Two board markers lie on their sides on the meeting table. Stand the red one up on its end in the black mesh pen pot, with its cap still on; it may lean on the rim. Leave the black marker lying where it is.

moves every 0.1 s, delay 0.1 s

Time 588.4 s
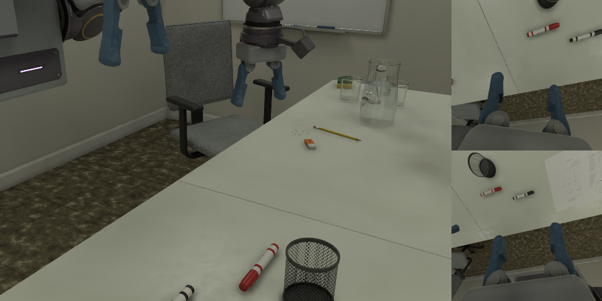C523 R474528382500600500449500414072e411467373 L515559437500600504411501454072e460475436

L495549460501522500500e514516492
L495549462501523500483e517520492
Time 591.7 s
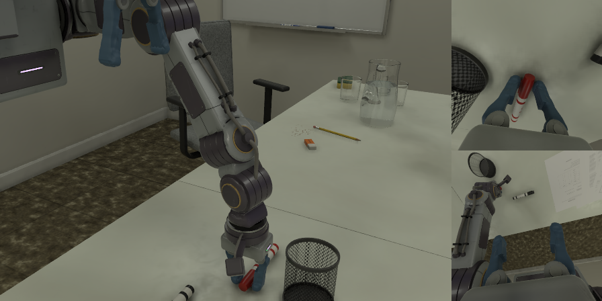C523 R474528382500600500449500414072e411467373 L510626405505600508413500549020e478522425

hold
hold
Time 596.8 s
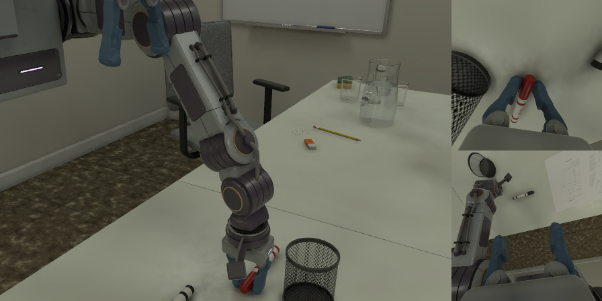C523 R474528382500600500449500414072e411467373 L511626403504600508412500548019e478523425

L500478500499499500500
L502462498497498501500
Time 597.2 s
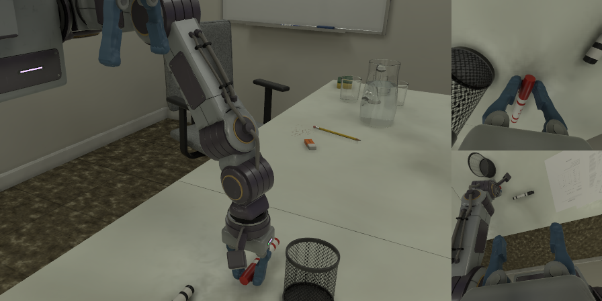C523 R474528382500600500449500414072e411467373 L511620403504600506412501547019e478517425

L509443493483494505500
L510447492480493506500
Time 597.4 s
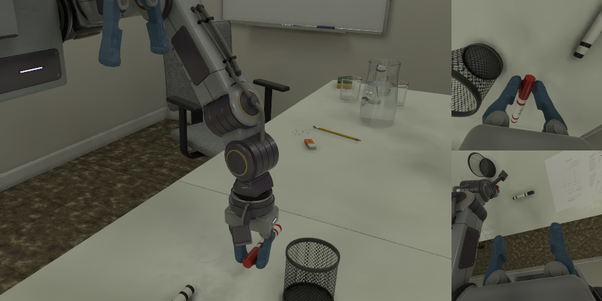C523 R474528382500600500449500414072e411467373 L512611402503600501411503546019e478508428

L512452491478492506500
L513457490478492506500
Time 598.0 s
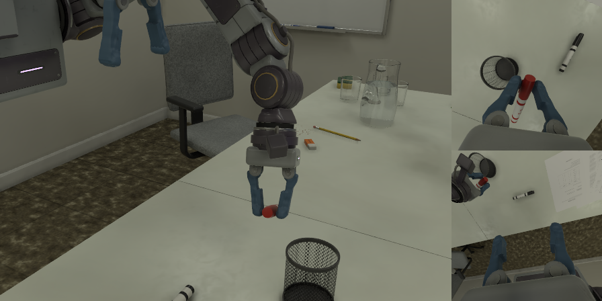C523 R474528382500600500449500414072e411467373 L518587397496593464405508531019e485494446

L517471489478492505500
L518474489478491505500
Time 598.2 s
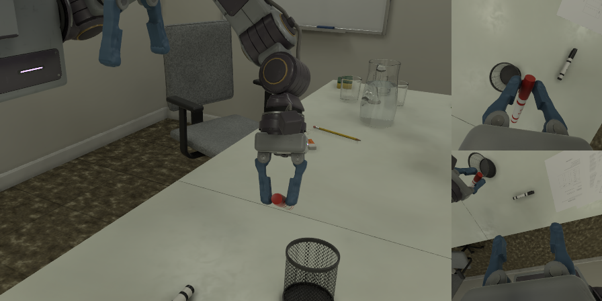C523 R474528382500600500449500414072e411467373 L521581395495588452404508525019e487493452

L517476489477491505500
L517479489477492505500
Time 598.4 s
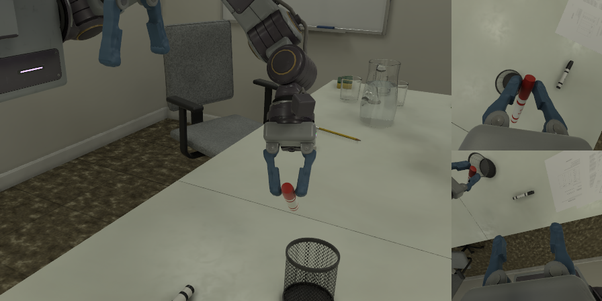C523 R474528382500600500449500414072e411467373 L524577393495581441402508519019e489494457

L517482490478492505500
L516486490478492505500
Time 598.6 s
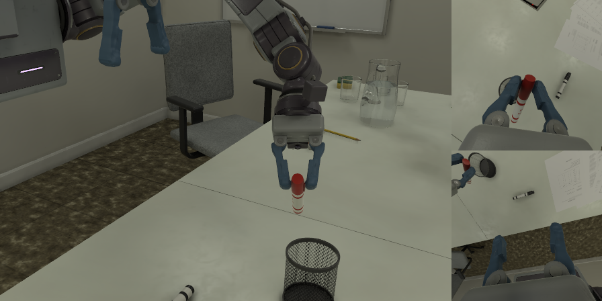C523 R474528382500600500449500414072e411467373 L527573391496572430401507513019e491497462

L516490491478492505500
L513494493480493505500
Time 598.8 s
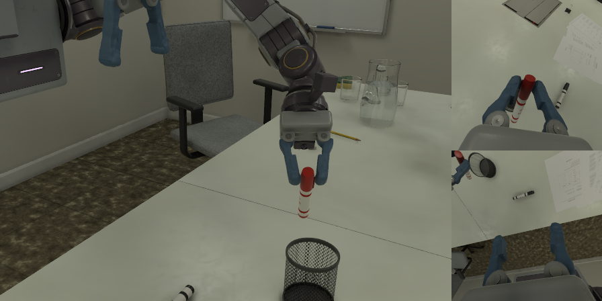C523 R474528382500600500449500414072e411467373 L530570389497562422400505508019e493501465

L511496494483494504500
L508498496488495503500
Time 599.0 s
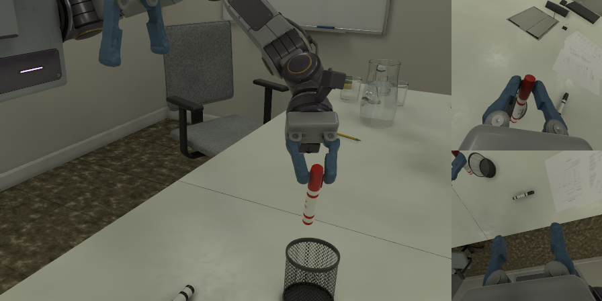C523 R474528382500600500449500414072e411467373 L532569388499552415400503503019e495506468

L506499497491496502500
L503500499
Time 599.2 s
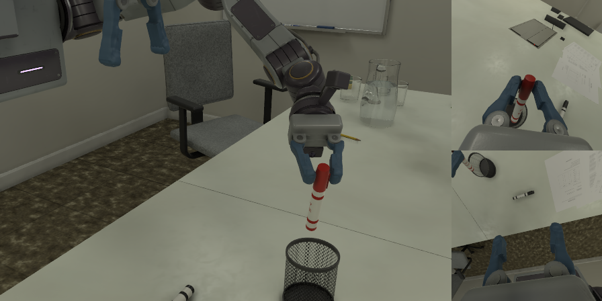C523 R474528382500600500449500414072e411467373 L534568387501545411400501500019e496509469

hold
hold
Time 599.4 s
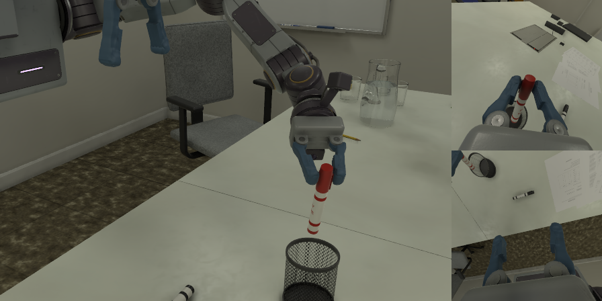C523 R474528382500600500449500414072e411467373 L534568387502541409400500498019e496511470

hold
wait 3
L500508500
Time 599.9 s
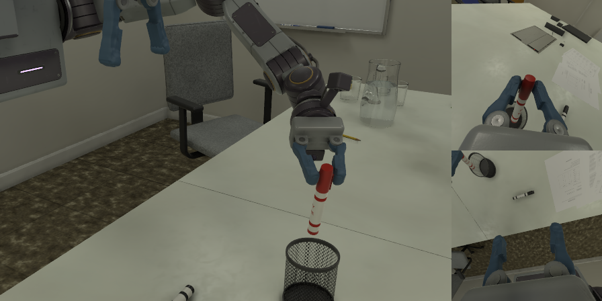C523 R474528382500600500449500414072e411467373 L534568387502541409400500498019e496511470

L500517500
L500527501499500500500
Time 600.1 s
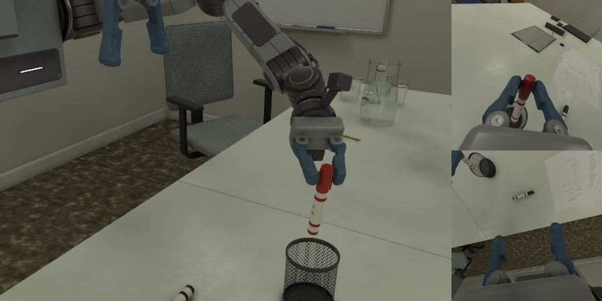C523 R474528382500600500449500414072e411467373 L534569387502541409400500498019e496512470

L500533501
L500539502
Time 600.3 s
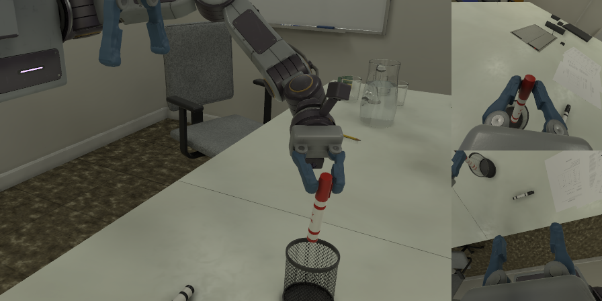C523 R474528382500600500449500414072e411467373 L534573387502541409400500498019e497515469

L500543501
L500543501
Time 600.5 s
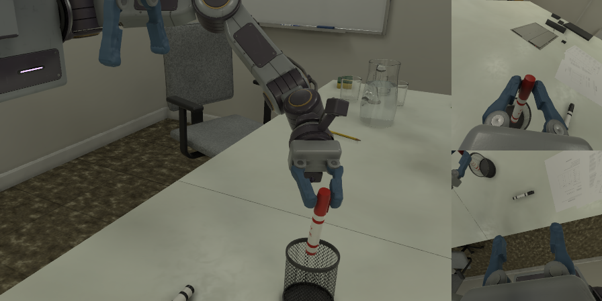C523 R474528382500600500449500414072e411467373 L534579387502540408400500498019e497521468

L500539500
L500533500
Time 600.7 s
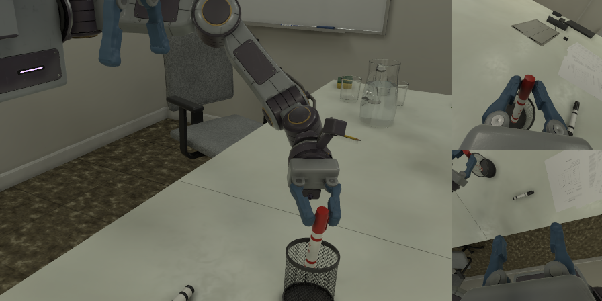C523 R474528382500600500449500414072e411467373 L534587387502540408400500498019e497527466

L500527500
L500520499
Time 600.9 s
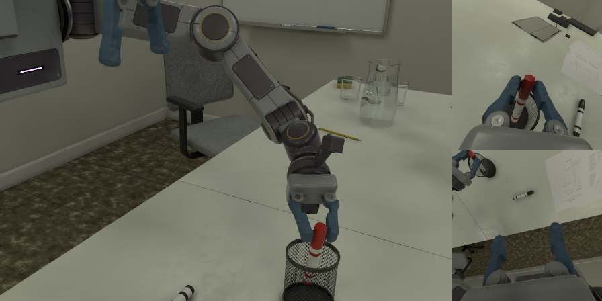C523 R474528382500600500449500414072e411467373 L534593387502540408400500498019e496534465

L500513499
L500508499
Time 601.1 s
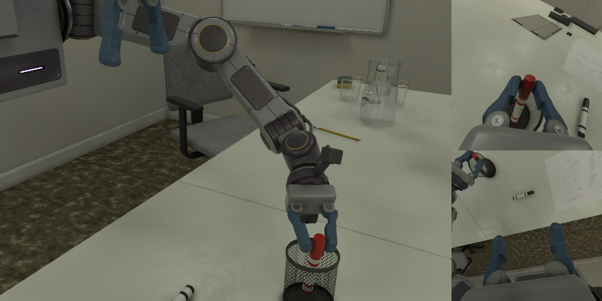C523 R474528382500600500449500414072e411467373 L534597387502540408400500498019e495538464

hold
hold
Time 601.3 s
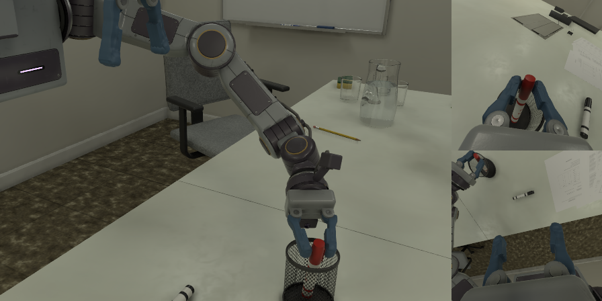C523 R474528382500600500449500414072e411467373 L534598387502540408400500498019e494540463

hold
hold
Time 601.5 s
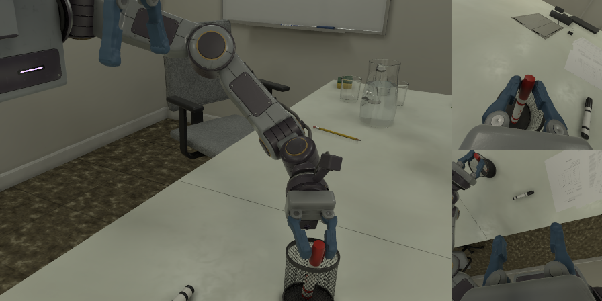C523 R474528382500600500449500414072e411467373 L534599387502540408400500498019e494540463

L500500501500500500513
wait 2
L500500500
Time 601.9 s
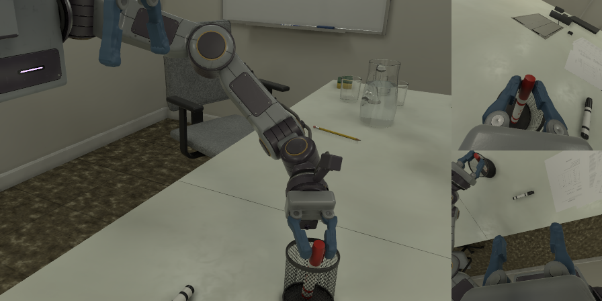C523 R474528382500600500449500414072e411467373 L534599387502540408400500498020e494540463

hold
hold
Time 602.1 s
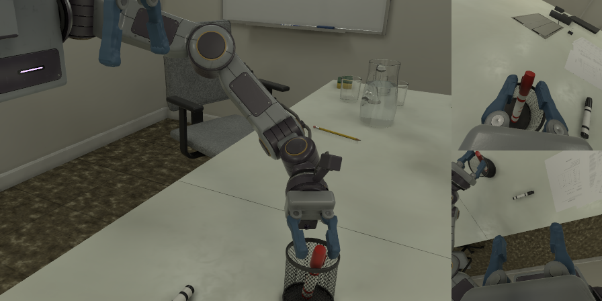C523 R474528382500600500449500414072e411467373 L534599387502540408400500498032e494540463

L500496504500500500540
L500489510
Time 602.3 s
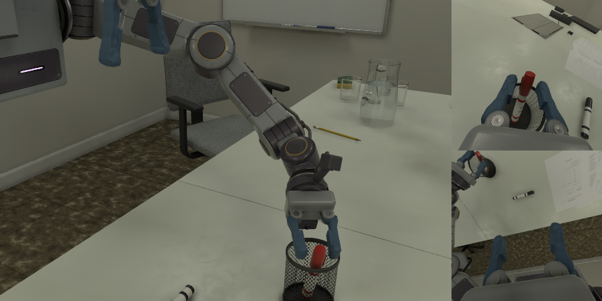C523 R474528382500600500449500414072e411467373 L534599387502540408400500498033e494540463

L500477520
L500464529e508457531
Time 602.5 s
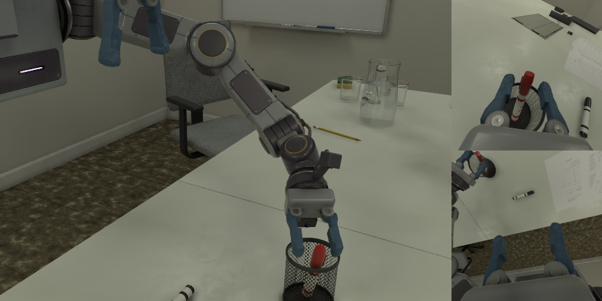C523 R474528382500600500449500414072e411467373 L534597388502540408400500498044e495538464

L499454534
L498448535
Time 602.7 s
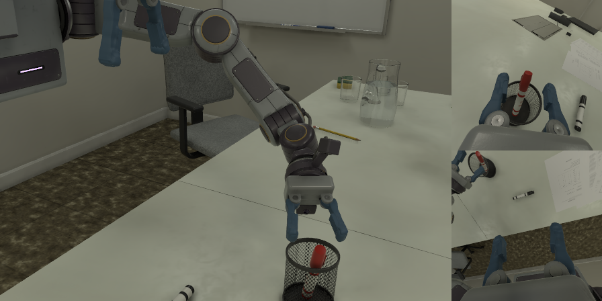C523 R474528382500600500449500414072e411467372 L535592392502540408400500497061e496531468

L498452531
L498459525
